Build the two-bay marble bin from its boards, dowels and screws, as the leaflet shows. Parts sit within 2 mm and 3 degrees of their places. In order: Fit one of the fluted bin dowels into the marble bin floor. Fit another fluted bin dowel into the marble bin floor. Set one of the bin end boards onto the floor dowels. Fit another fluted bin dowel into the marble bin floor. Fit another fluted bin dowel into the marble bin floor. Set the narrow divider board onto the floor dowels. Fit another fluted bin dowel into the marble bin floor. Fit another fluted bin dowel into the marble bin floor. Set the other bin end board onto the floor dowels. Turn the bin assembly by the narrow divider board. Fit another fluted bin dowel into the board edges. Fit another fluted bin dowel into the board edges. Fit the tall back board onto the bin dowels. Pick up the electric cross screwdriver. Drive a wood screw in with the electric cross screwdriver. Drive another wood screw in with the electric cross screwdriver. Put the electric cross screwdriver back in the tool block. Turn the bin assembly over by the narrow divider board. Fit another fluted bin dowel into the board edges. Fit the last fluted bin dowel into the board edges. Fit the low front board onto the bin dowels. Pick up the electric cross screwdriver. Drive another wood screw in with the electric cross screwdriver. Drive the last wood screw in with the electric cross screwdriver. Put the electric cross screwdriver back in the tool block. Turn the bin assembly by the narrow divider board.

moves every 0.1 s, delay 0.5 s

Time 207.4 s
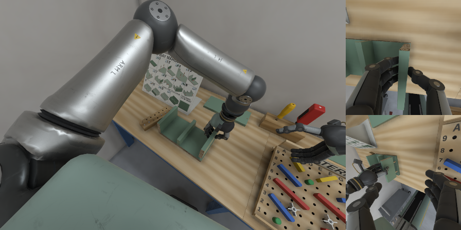C550 R605604301442577527558563448097t500441645i523556647m500556647r477557647e639537205 L551632327492599507576511435011t500516643i523487646m500487646r477487647e491524330

hold
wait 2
L499498499
hold
hold
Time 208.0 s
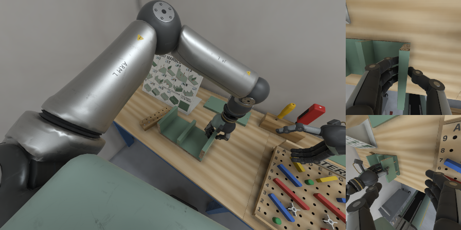C550 R605604301442577527558563448097t500441645i523556647m500556647r477557647e639537205 L551632327491599508575512435011t500516643i523487646m500487646r477487647e492524330

hold
L498501499
L497503499500500499500
L497504500
L498503500
L499503500
L499503499
L498504500
